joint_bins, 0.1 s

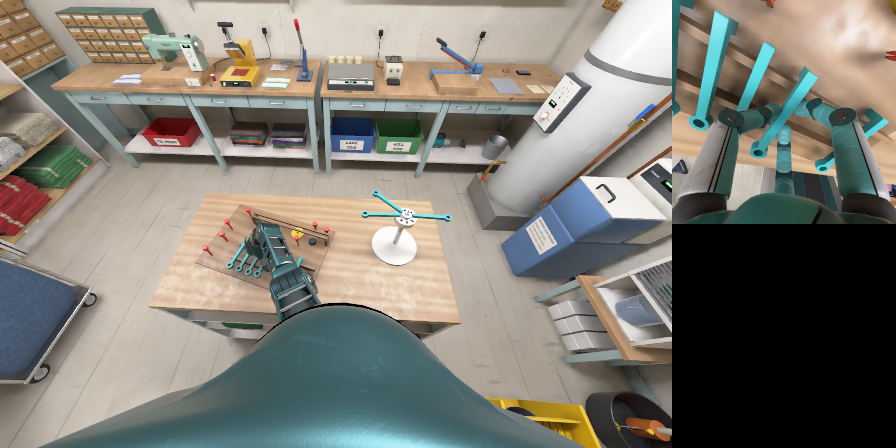R joints -31 34 44 34 -51 122, 503 308 847, 1 0 -100, -28 -96 0, 22, tips 0 -14 152, 19 11 152, -19 11 152. Torso joints 798. Base. Head 3 55. Camera 103 4 1682, 57 3 -82, 5 -100 0

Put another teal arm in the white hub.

135 119 155 125 109 132 11 128 128 128 128 128 128 128 128 128 128 128 128 128 128 128
